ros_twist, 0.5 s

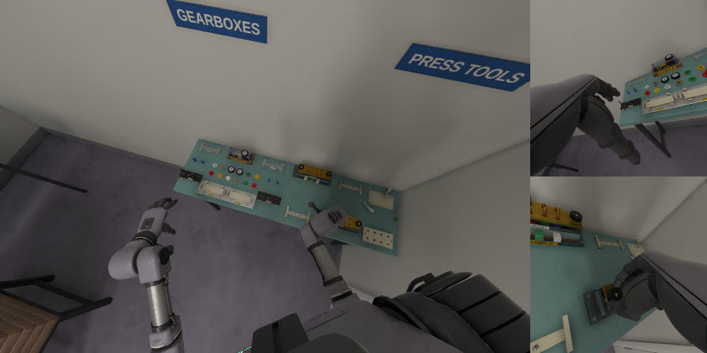R 242 -343 84, 0 1 -100, 12 -99 -1, 22, tips 15 28 124, 22 66 125, 5 64 125, -12 43 56, -28 40 51. L 436 276 232, 21 -9 -97, -94 24 -23, 96, tips 15 12 123, 26 -105 124, 5 -106 125, -16 -106 122, -40 -102 103. Base. Camera 213 -19 933, 34 -12 -93, -35 -94 0

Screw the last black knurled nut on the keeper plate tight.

right_twist: {linear: {x: 0.000, y: 0.001, z: -0.002}, angular: {x: 0.01, y: -0.01, z: 1.74}}
right_gripper: {position: 0.027}
right_thumb: {thumb_x: 0.000, thumb_y: -0.012, thumb_z: 0.002}
right_index: {index_x: 0.000, index_y: 0.008, index_z: 0.001}
right_middle: {middle_x: 0.000, middle_y: 0.009, middle_z: 0.000}
right_ring: {ring_x: 0.000, ring_y: 0.000, ring_z: 0.000}
right_little: {little_x: 0.000, little_y: 0.000, little_z: 0.000}
left_twist: {linear: {x: 0.000, y: 0.000, z: 0.000}, angular: {x: 0.00, y: 0.00, z: 0.00}}
left_gripper: {position: 0.096}
left_thumb: {thumb_x: 0.000, thumb_y: 0.000, thumb_z: 0.000}
left_index: {index_x: 0.000, index_y: 0.000, index_z: 0.000}
left_middle: {middle_x: 0.000, middle_y: 0.000, middle_z: 0.000}
left_ring: {ring_x: 0.000, ring_y: 0.000, ring_z: 0.000}
left_little: {little_x: 0.000, little_y: 0.000, little_z: 0.000}
cmd_vel: {linear: {x: 0.000, y: 0.000}, angular: {z: 0.000}}
